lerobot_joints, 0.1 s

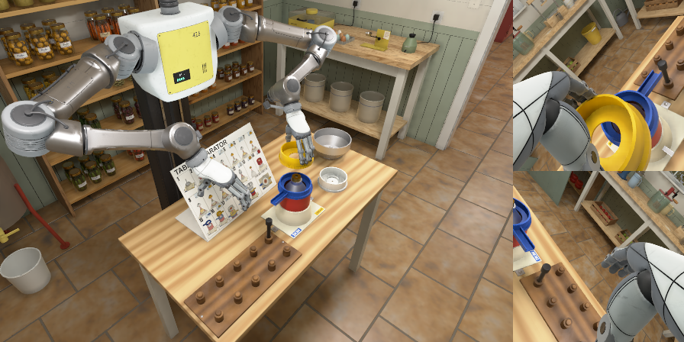R joints 53 76 -77 133 34 -50 64, 547 -233 282, 0 0 -100, 91 42 0, 104, tips 8 -21 127, 25 124 128, 7 125 128, -11 126 124. L joints 57 61 -87 133 22 -64 81, 527 136 248, 0 0 -100, -93 37 0, 104, tips 8 14 130, 25 -115 133, 7 -116 134, -11 -112 131. Torso joints 873. Base. Camera 1123 -688 971, -54 56 -63, 72 69 -1
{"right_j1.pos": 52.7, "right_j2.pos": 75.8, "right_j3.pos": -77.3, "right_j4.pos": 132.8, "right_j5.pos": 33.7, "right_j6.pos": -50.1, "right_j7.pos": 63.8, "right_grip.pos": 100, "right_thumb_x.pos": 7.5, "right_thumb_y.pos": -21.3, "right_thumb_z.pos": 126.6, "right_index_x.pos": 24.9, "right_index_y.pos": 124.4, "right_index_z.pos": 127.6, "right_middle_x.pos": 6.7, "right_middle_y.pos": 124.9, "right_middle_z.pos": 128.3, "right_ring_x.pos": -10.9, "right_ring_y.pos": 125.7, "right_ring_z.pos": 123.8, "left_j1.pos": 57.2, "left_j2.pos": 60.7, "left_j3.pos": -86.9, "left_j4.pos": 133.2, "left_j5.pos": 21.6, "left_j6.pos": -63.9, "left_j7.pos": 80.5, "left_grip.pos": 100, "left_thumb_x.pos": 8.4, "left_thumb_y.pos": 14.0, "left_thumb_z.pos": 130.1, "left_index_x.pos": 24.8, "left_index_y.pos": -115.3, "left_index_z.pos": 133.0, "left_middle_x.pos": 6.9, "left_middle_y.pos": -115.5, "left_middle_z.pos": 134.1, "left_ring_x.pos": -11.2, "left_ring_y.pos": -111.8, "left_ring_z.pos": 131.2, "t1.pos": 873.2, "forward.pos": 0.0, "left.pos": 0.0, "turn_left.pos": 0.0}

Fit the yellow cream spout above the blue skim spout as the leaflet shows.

{"right_j1.pos": 52.8, "right_j2.pos": 75.9, "right_j3.pos": -77.3, "right_j4.pos": 132.9, "right_j5.pos": 33.7, "right_j6.pos": -50.2, "right_j7.pos": 63.9, "right_grip.pos": 100, "right_thumb_x.pos": 7.3, "right_thumb_y.pos": -21.7, "right_thumb_z.pos": 126.4, "right_index_x.pos": 25.0, "right_index_y.pos": 125.1, "right_index_z.pos": 127.4, "right_middle_x.pos": 6.6, "right_middle_y.pos": 124.5, "right_middle_z.pos": 128.4, "right_ring_x.pos": -10.9, "right_ring_y.pos": 125.8, "right_ring_z.pos": 123.7, "left_j1.pos": 62.0, "left_j2.pos": 59.3, "left_j3.pos": -87.4, "left_j4.pos": 130.1, "left_j5.pos": 27.1, "left_j6.pos": -57.1, "left_j7.pos": 73.0, "left_grip.pos": 95, "left_thumb_x.pos": 4.4, "left_thumb_y.pos": 4.5, "left_thumb_z.pos": 131.1, "left_index_x.pos": 24.0, "left_index_y.pos": -103.5, "left_index_z.pos": 136.5, "left_middle_x.pos": 6.6, "left_middle_y.pos": -107.3, "left_middle_z.pos": 135.1, "left_ring_x.pos": -10.7, "left_ring_y.pos": -106.9, "left_ring_z.pos": 132.1, "t1.pos": 872.0, "forward.pos": 0.0, "left.pos": 0.0, "turn_left.pos": 0.0}
